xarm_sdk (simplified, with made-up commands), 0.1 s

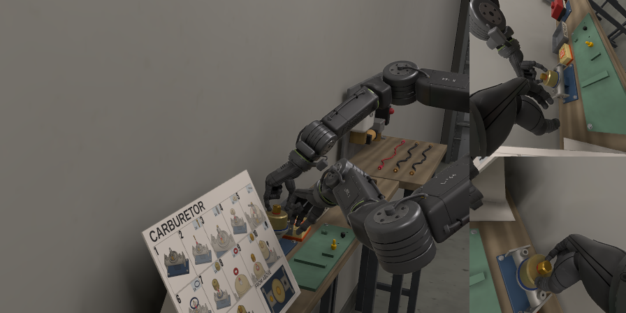R 593 -2 113, -3 -2 -100, 86 51 -3, 20, tips 13 17 104, 12 62 105, 6 36 60, -8 33 53, -18 33 48. L 497 128 129, 44 13 -89, -52 84 -14, 26, tips 12 -20 104, 20 -59 105, 5 -59 105, -8 -34 55, -18 -33 50. Base. Camera 95 1419 661, 39 -88 -27, -91 -42 5
right.set_servo_cartesian([593.4, -2.5, 112.9, -178.2, 0.1, 120.7])
right.set_gripper_position(206)
right.move_thumb(12.6, 17.0, 104.2)
right.move_index(12.5, 61.8, 105.2)
right.move_middle(5.6, 36.4, 59.9)
right.move_ring(-7.9, 33.4, 53.4)
right.move_little(-18.0, 32.9, 48.2)
left.set_servo_cartesian([496.8, 128.1, 128.5, -171.3, 25.7, -144.3])
left.set_gripper_position(274)
left.move_thumb(12.4, -20.1, 104.2)
left.move_index(19.8, -58.7, 105.0)
left.move_middle(4.9, -58.7, 105.2)
left.move_ring(-8.3, -33.9, 55.4)
left.move_little(-18.1, -32.8, 50.0)
base.move(0.0, 0.0, 0.0)

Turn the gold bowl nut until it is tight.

right.set_servo_cartesian([596.4, -2.0, 115.3, -179.7, -0.1, 146.3])
right.set_gripper_position(208)
right.move_thumb(12.3, 16.8, 104.2)
right.move_index(12.5, 62.1, 105.2)
right.move_middle(5.6, 36.5, 61.3)
right.move_ring(-7.9, 33.8, 54.5)
right.move_little(-17.9, 33.0, 48.9)
left.set_servo_cartesian([496.8, 128.4, 128.4, -171.3, 25.7, -144.3])
left.set_gripper_position(272)
left.move_thumb(12.6, -20.0, 104.2)
left.move_index(19.8, -58.3, 105.5)
left.move_middle(4.9, -58.7, 104.7)
left.move_ring(-8.6, -34.0, 55.7)
left.move_little(-17.8, -32.8, 49.4)
